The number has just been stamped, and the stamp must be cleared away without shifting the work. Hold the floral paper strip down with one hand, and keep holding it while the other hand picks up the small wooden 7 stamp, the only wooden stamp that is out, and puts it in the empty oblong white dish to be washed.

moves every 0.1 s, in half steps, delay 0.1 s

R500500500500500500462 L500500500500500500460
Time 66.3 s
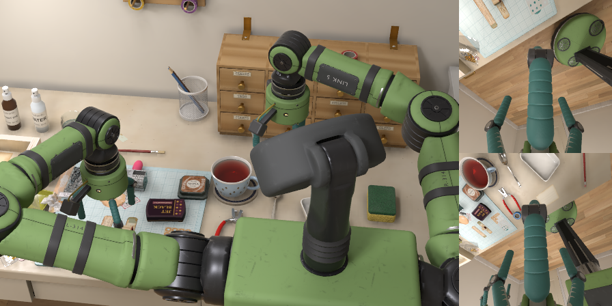C541 R529751540500600500599500487102e588706503 L444768507500600500599500487102e413705445

R484498500502500506500 L498500510500506498460
R458494500502502518500 L496500526500514496460
R426492498504502530500 L494500546500524494460
R402488498506504540500 L492500564500532492466
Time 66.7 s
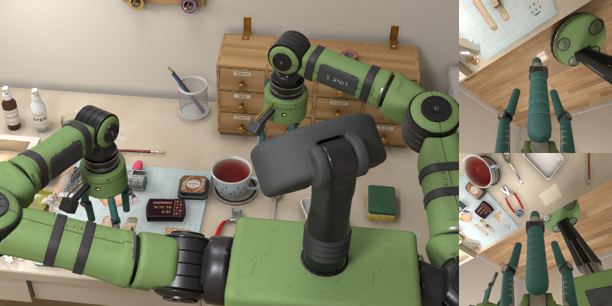C541 R525751540493600501599507487064e587706503 L444768509501600500598499482051e412707447

R390488497508504544500 L492500572500536490500
R392486497508504544500 L492498570500536490500
R396486498508504544500 L492494566502534490500e496654584
R396486498508504544500 L492490564502532490500e514662596
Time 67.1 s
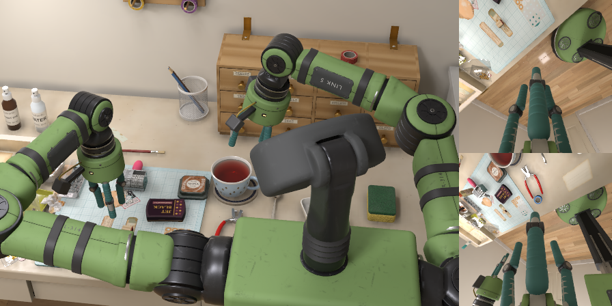C541 R509749539471596505594529485064e585709504 L443767520506600499593494464034e410722458

R392486497508502546500 L492486566502534488500e528636600
R386484497508502550500 L494480572500538490500e534576594
R382482497508504552500 L496472574500542490500e532522582
R386482497508504552500 L496466572502542490500e528488570
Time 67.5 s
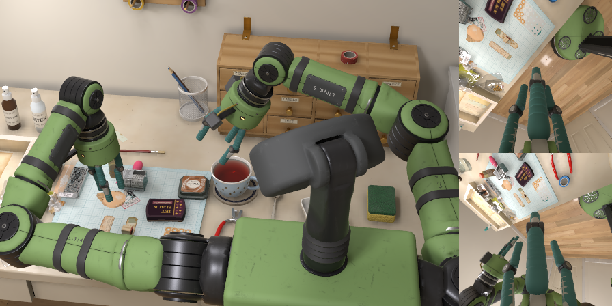C541 R492747539449585509584552486064e583713505 L441765531513599498584488447034e414739472

R390482495508504552500 L496460566506542490500e524470560
R398482496510504552500 L494456560508540488500e520462548
R404484496510504552500 L492452558508540488500e520454546
R410486498510504552500e494534504 L494448558508540488500e524448544
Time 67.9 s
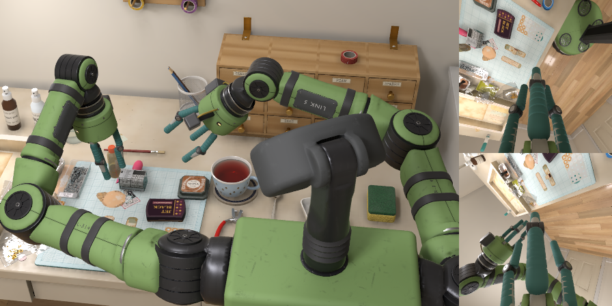C541 R475744538428568514567573486064e580719506 L440759540519598497569484430034e418734481

R412486498510504552500e484550504 L494442558508540488500e530438546
R400486498508504552500 L494438556508542488500e534432548
R384484495506502552500 L494434554510540488500e536424544
R380484495506502550500 L492432552510540488500e544422546
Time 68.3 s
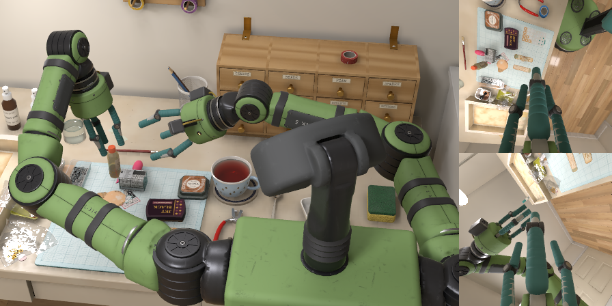C541 R461742538413546518544589489064e576727506 L440750549524597495551483416034e423724488

R388488495508502550500 L492432550508538488500e554416544
R412492498508502544500 L492440544508534490500e558420546
R436494500506502538500 L496448536506528492500e558430538
R462496500504502526500 L496464524e542452526
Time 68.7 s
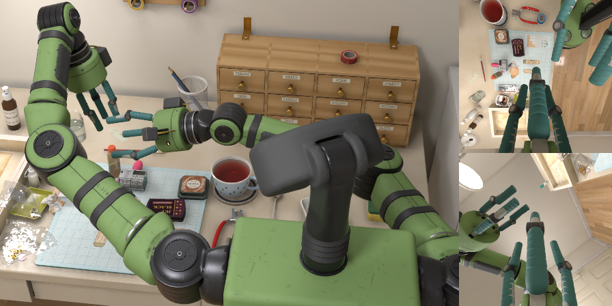C541 R445740537405523520522597492064e565736503 L439741556530595494533483407034e431712495

Le524472514
R490500500
hold
hold
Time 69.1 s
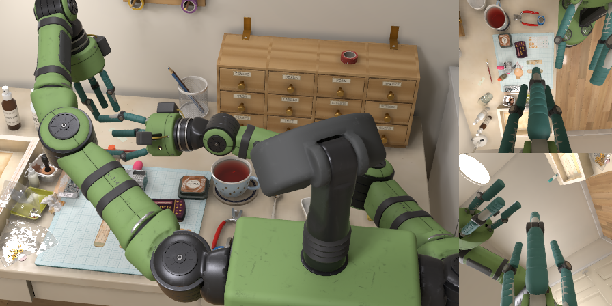C541 R443740537404517520515599492064e563738502 L438738558530595494530484406034e434709497

hold
hold
R500504500 L500504500
R500510498e500512500 L500512500e500512500
R500522500e500522500 L500522500e500522500
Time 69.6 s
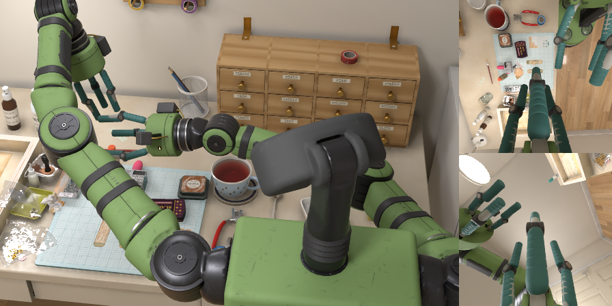C541 R443740537404517521515599492064e563739502 L438738558530595494530484406034e434709497

R500532500e500534500 L500534500e502534500
R500544502e500544500 L500544500e502544500
R500554500e500554500 L500554500e500554500
R500564500e500562500 L500562500e496562498
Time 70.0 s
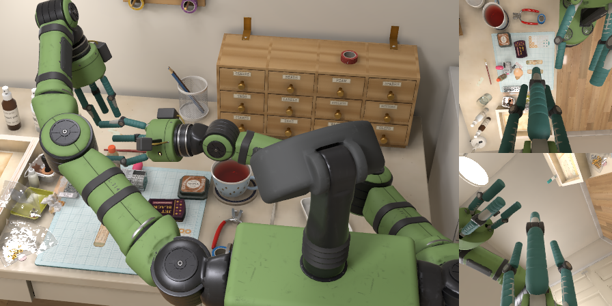C541 R443745537404517520516598492064e563745502 L438744558530595494530484406034e434715497

R500568500e500564500 L500568500e494564498
R500568500e500564500 L500568500e494564498
R500564500e500560500 L500564500e496560498
R500556500e500556500 L500556500e500556500
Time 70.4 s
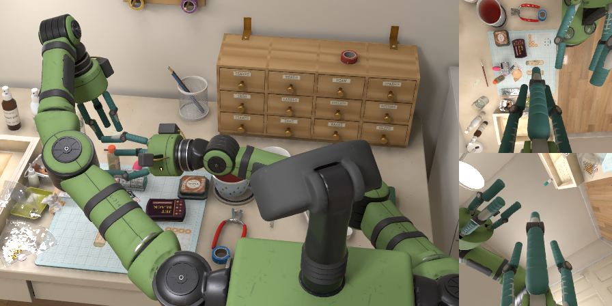C541 R443755537404517520516598492064e563754502 L438754558530595494530484406034e433725497

R500556500e500556500 L500554500e500556500
R500554500e500554500 L500554500e500554500
R500554500e500554500 L500554500e500554500
R500552500e500552500 L500554500e500552500
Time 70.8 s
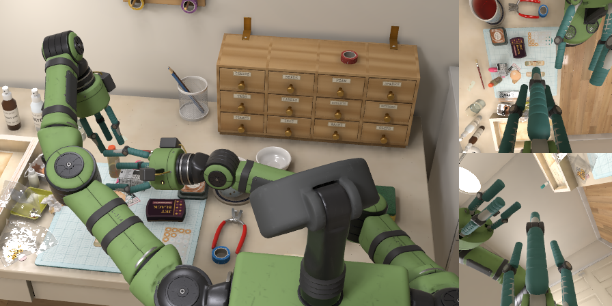C541 R443764537404517521515599492064e563763501 L438762558530595494530484406034e433733497

R500552500e500552500 L500554500e500554500
R500552500e500554500 L500552500e500554500
R500550500e500552500 L500550500e500552500
R500552500e500552500 L500550500e500550500
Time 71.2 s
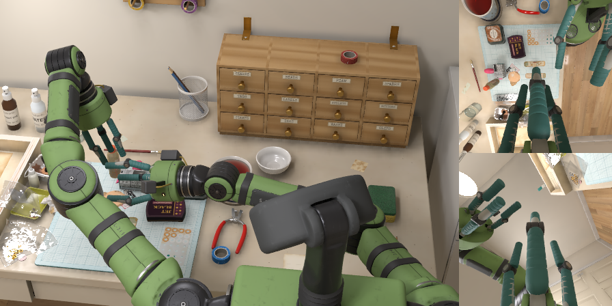C541 R443772537404517520515599492064e563771501 L438770558530595494530484406034e433741497

R500550500e500548500 L500548500e500548500
R500548500e500546500 L500548500e500548500
R500548500e500548500 L500548500e500548498
R500546500e500548500 L500548500e502548500
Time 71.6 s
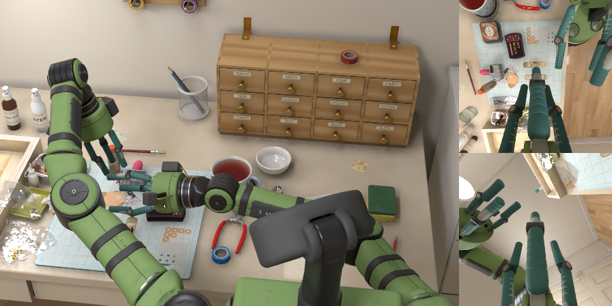C541 R443780537404517520515598492064e563778501 L438778558530595494530484406034e433749497

R500552500e500552500 L500552500e500552498
R500550500e500550500 L500550500e502552500
R500554500e500554500 L500554500e500554500
R500552500e500552500 L500554500e500554500
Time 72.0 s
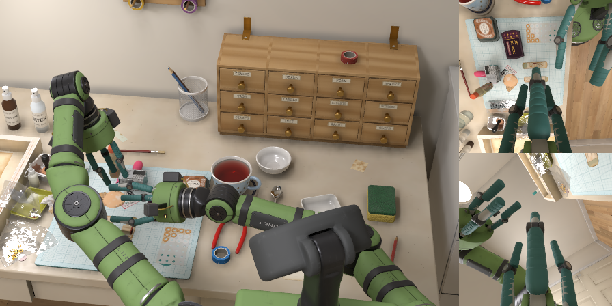C541 R443787537404517521516598492064e563786502 L438786558530595494530484406034e433757497

R500552500e500552500 L500552500e500552500
R500550500e500550500 L500550500e500550500
R500552500e500550500 L500550500e500550498
R500550500e500550500 L500548500e500550500
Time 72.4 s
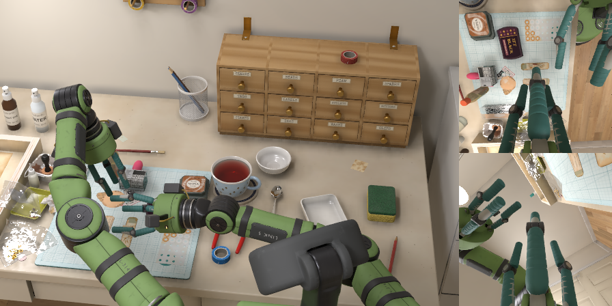C541 R443795537404517521515598492064e563794501 L438794558530595494530484406034e433764497

R500550500e500550500 L500548500e500550500
R500548500e500548500 L500548500e500548500
R500546500e500548500 L500548500e500548500
R500546500e500546500 L500546500e502546500
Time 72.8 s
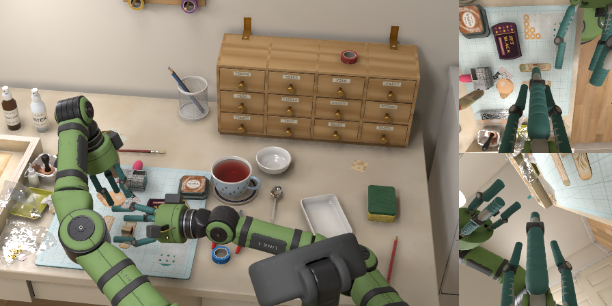C541 R443803537404517521515598492064e563801501 L438801558530595494530484406034e433772497

R500548500e500550500 L500550500e500550500
R500550500e500550500 L500550500e502550500
R500546500e500550500 L500546500e504550502
R500538500e500542502 L500538500e506542502
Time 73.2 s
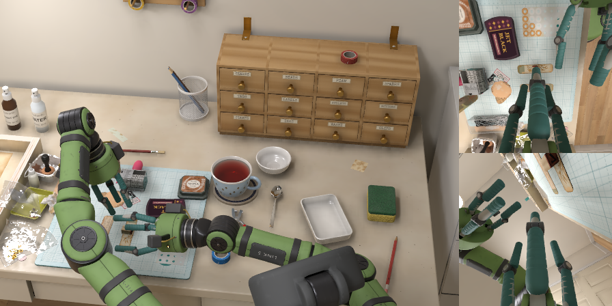C541 R443810537404517521515598492064e563809502 L438809558530595494530484406034e433779497

R500526500 L500524500e508530504
hold
L500506500
hold
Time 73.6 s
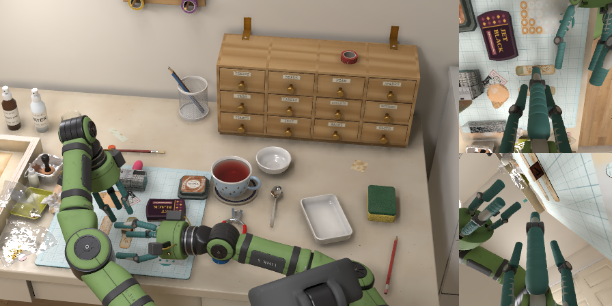C541 R443814537404517520515598492064e563813502 L438812558530595494530484406034e434783497

hold
R498518500
R496534500
R494546502
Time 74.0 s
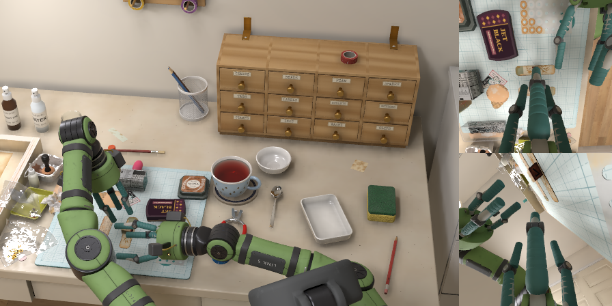C541 R443816537404517521516598492064e563814501 L438812558530595494530484406034e434783497

R496546502
R496538502
R498528500
hold
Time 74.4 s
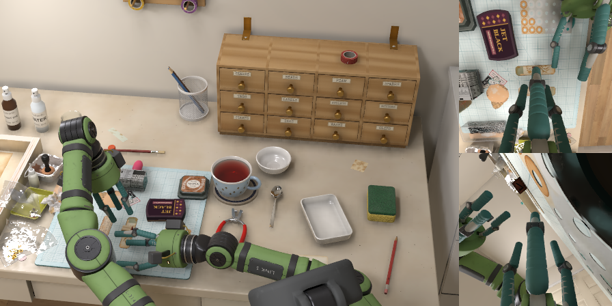C541 R442821538404517521516599493064e562817501 L438812558530595494530484406034e434783497

R500512498
hold
hold
R502498500500500500500
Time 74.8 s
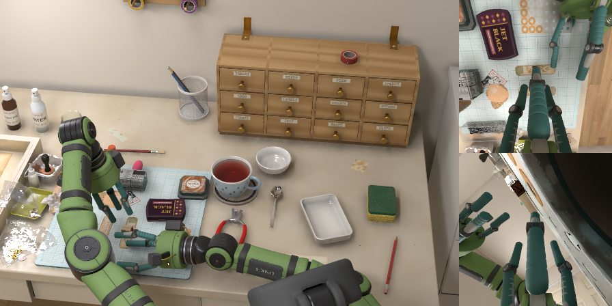C541 R442822538404517521516599494064e562817501 L438813558530595494530484406034e434783497

hold
L502498500
hold
hold
R502500500500500500500
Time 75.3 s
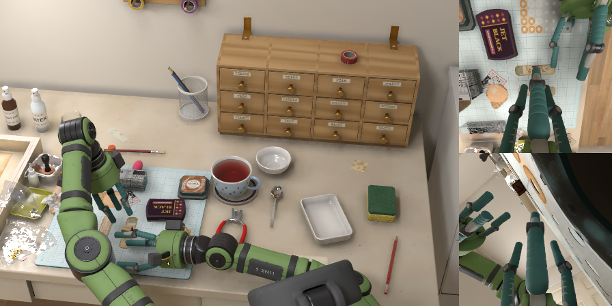C541 R442822538404517521516599494064e562817501 L438813558530595494530484406034e434783497

hold
Re502486504
hold
hold
hold
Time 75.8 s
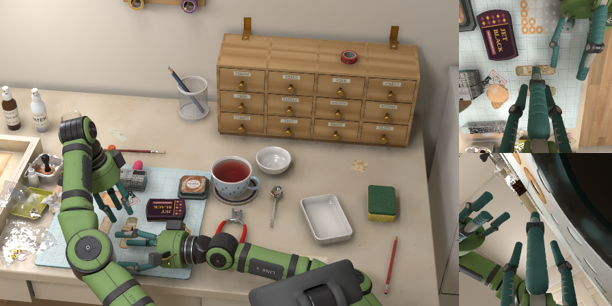C541 R442821538404517521516599494064e562816501 L438813558530595494530484406034e434783497

hold
hold
R500500500
Re500490502
Re502478504
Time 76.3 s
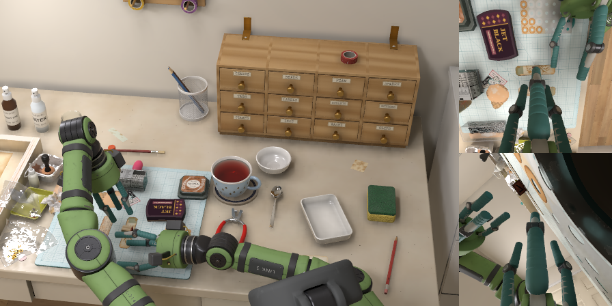C541 R442821538404517521516599494064e563815501 L438813558530595494530484406034e434783497

Re500468506
Re504468504
hold
hold
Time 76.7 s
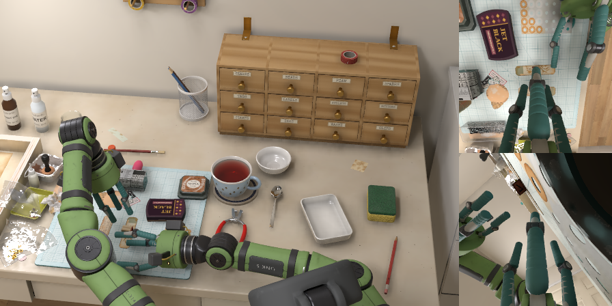C541 R442821538404517521516599494064e563811502 L438813558530595494530484406034e434783497

hold
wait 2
R498504500498500500500
R496508500496500502500
hold
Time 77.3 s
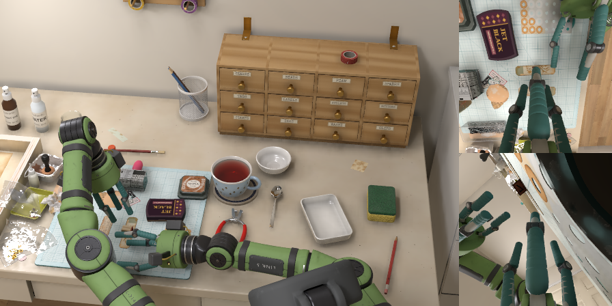C541 R442822538404517521516599494064e563811502 L438813558530595494530484406034e434783497

hold
hold
hold
hold
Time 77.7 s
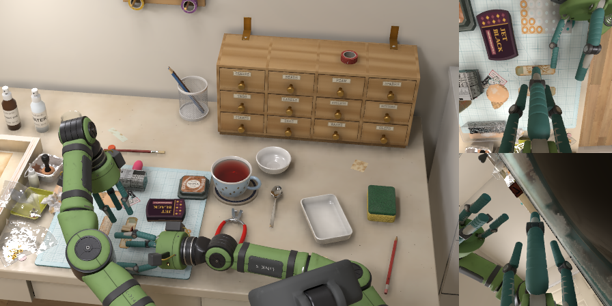C541 R442822538404516521515599492064e562812501 L438813558530595494530484406034e434783497

hold
R500504498
hold
R500508498
hold
R500508500
hold
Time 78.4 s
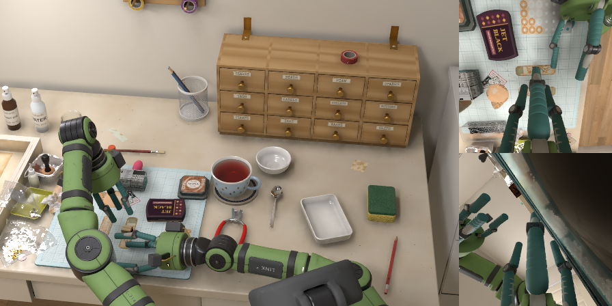C541 R442823538403516521514599493064e562813501 L438813558530595494530484406034e434783497

R500508500
hold
hold
L506520500
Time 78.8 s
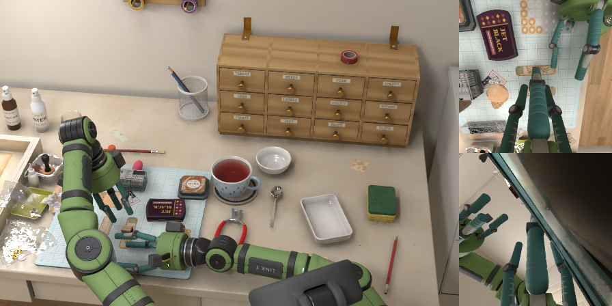C541 R442823538403515521514599493063e562813501 L438813558530595494530484406034e434783497

L514540498500502500500
L520558496
L522564494
L516556496500502498500
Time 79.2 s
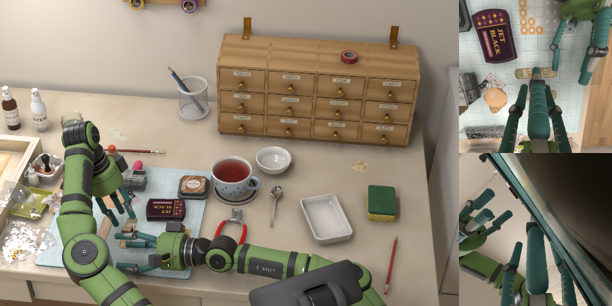C541 R442823538403515521514599493063e562813501 L440818557530595494529485406034e431787495

L512544498
L508528498
L504514500
R498506498
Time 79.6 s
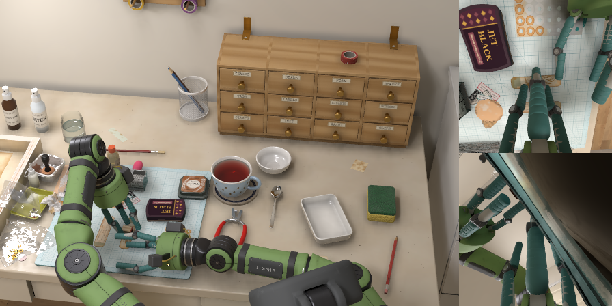C541 R442823538403515521514599493063e562813501 L442825557530595493528484405034e428790494

hold
L500502500500500500481
hold
hold
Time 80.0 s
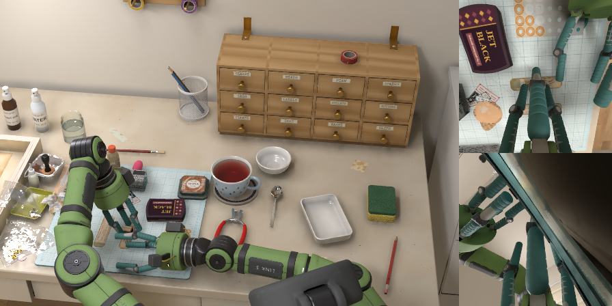C541 R442823538403515521514599493063e562813501 L442825557530595493528484405021e428790494

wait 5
L498502502
hold
hold
hold
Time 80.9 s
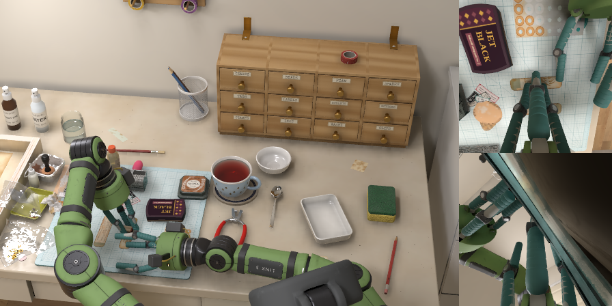C541 R442823538403516521514599493063e562813501 L442825557530595493528484405020e428790494

L496480504
L498454508
L522428518
L556418528e558448538
L592420540
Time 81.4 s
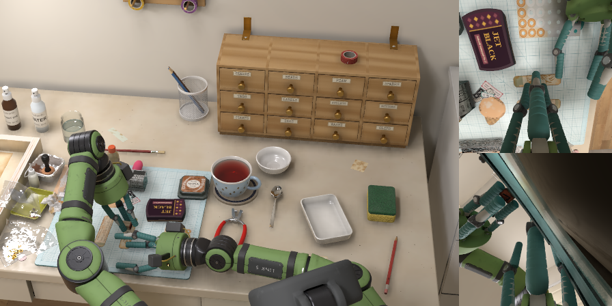C541 R442823538404516521514599493063e562813501 L443818558531595493528484405020e433786497

L616428545
L632438543
L640450537
L646462529
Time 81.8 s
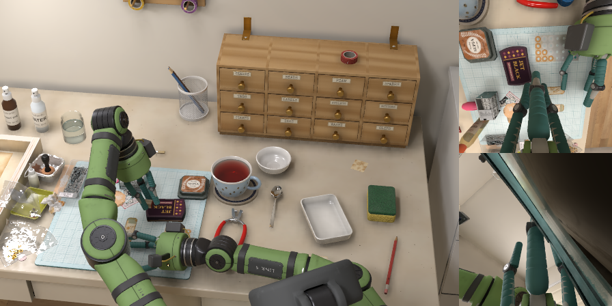C541 R442823538403516521514599493063e562813501 L460807565530595493528484405020e446779505

L650472521
L652482511502498500500e556484522
L654490503e552484518
R500506498 L654496499
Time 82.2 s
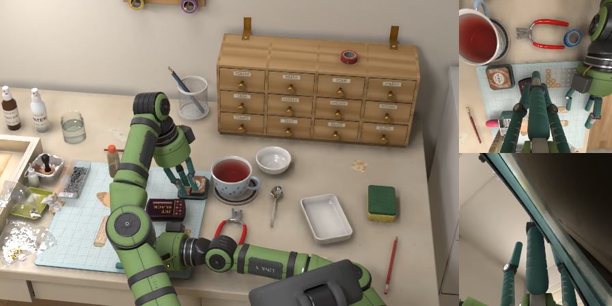C541 R442823538403515521514599493063e562813501 L483803568530595494529485405020e456777509

L654500495
L654502495
L654502493
L656504493e590492516
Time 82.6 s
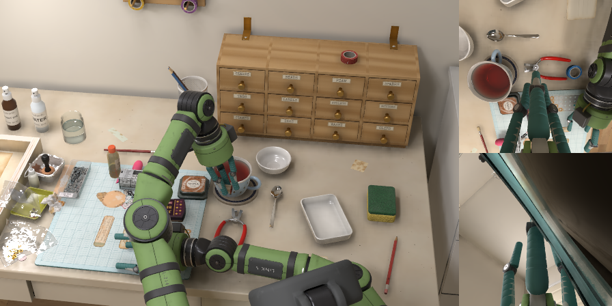C541 R442823538403515521514599493063e562813501 L507803567530595494529485406020e466776512

L654508493e600492514
L654518495e604498510
L650530495e606508509
L644546495e600518508
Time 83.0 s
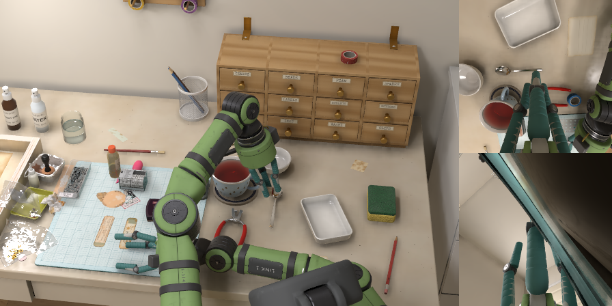C541 R442823538403515521514599493063e562813501 L530804566530595494529485406020e482775514

L634560495e594526506
L614564495
L592558496
L558540498
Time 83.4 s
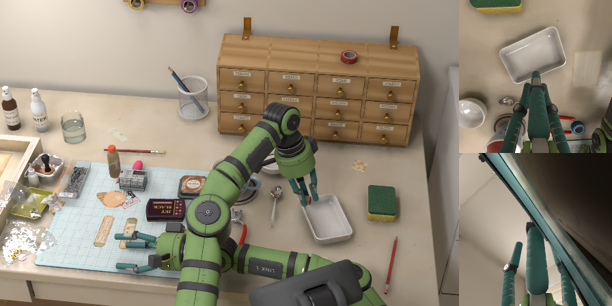C541 R442823538403515521514599493063e562813501 L550812566530595494529485406020e495779515

L530522498
hold
hold
hold
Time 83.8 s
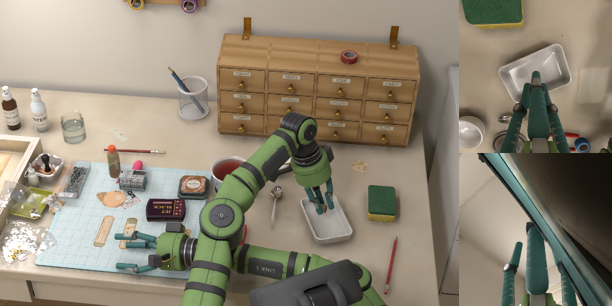C541 R442823538403515521514599493063e562813501 L556816565530595494529485405020e498780515

hold
L504516500498498500500
L508532500
L510544500
L510546500
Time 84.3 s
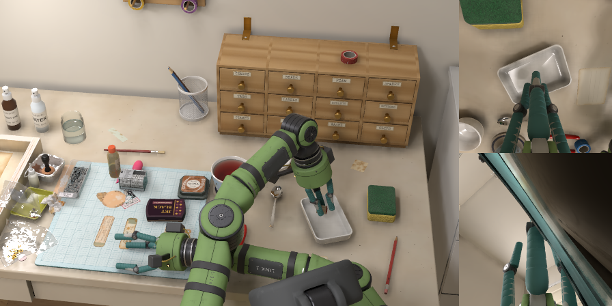C541 R442823538403515521514599493063e562813501 L557819565530595494530485406020e497782516

L508540498
L506532498
hold
L502510500500500498514
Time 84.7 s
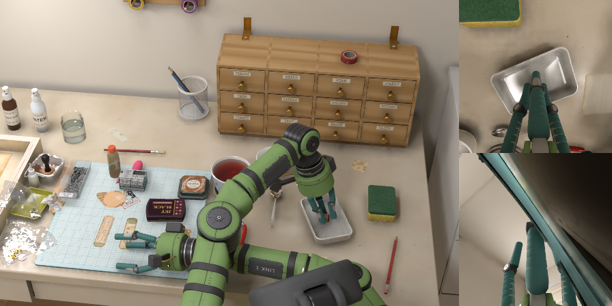C541 R442823538403515521514599493063e562813501 L558825565530595494530484406020e496785517

hold
hold
hold
hold
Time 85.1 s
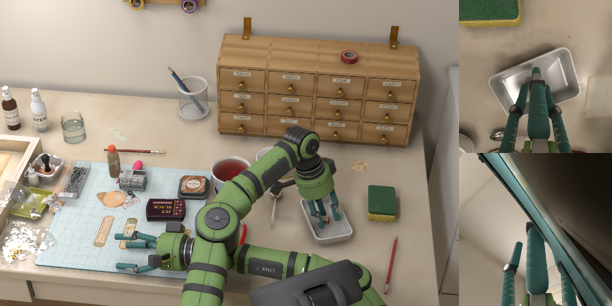C541 R442823538403516521514599493063e562813501 L558825565531595494530484406034e495785517

hold
R500498500 L498490502
R500488500 L496478502
R500470500 L492454500
R500448500 L488434496
R504428498 L478414484
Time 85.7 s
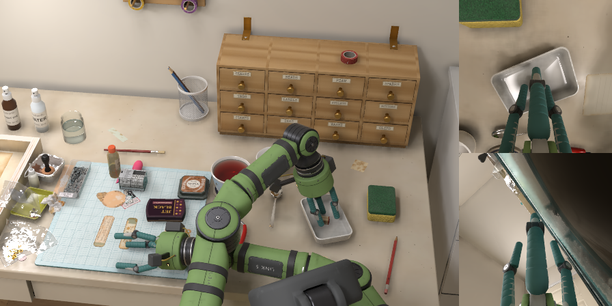C541 R442821538404516521515599492064e562810502 L558822565531595494530484406034e496783516

R506416498500500500538 L470404472500500500540e478444486
R510416498 L464410464500500502540
R510426498 L466422462500500502540
R508448498 L476450472500500500540
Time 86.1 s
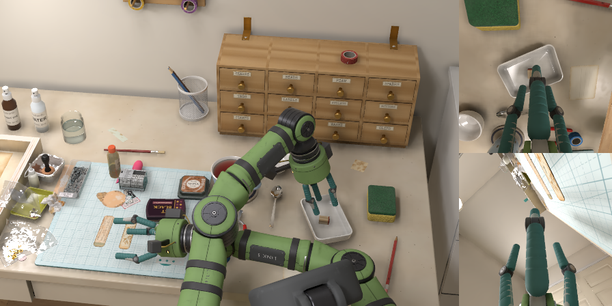C541 R443809538404516521515599492096e564801502 L553808561531595494530484406062e492775514

R504470498 L486472484500500500531
hold
hold
hold
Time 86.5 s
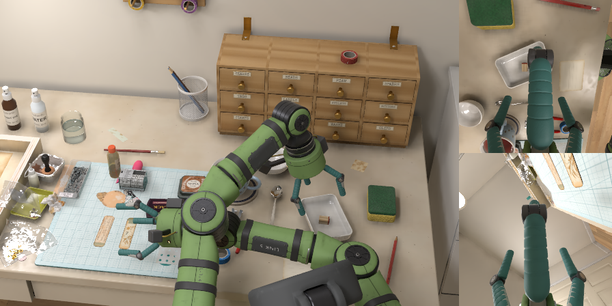C541 R443804537404516521515599492102e564799502 L551803558530595494530485406102e490773513

R500500500
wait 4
L502500500
hold
hold
hold
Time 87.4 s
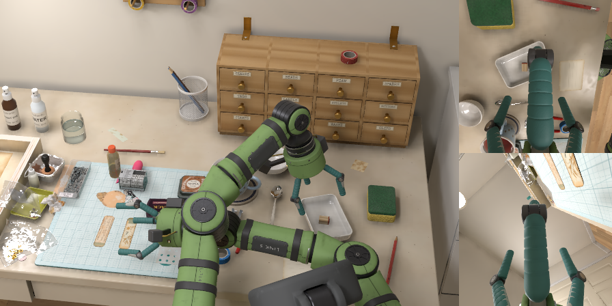C541 R443804537403516521515599492102e564799502 L551803558530595494530484406102e490773513

hold
hold
hold
hold
